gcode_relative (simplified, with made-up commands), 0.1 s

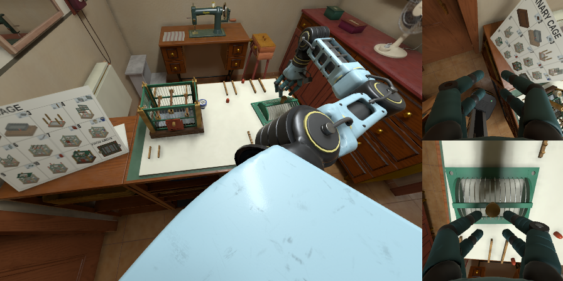R 187 -709 122, 2 0 -100, 59 81 1, 34, tips 19 -25 131, 19 25 131, -19 25 131, -19 -25 131. L 522 258 351, 37 0 -93, 44 -88 18, 27, tips 19 21 131, 19 -22 131, -19 -21 131, -19 21 131. Base. Head -50 57. Camera 97 -55 562, 34 -41 -84, -77 -64 0

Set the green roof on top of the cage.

T1 G91 G1 X0.6 Y0.9 Z0.0 A0.0 B0.0 C0.0 S34.5
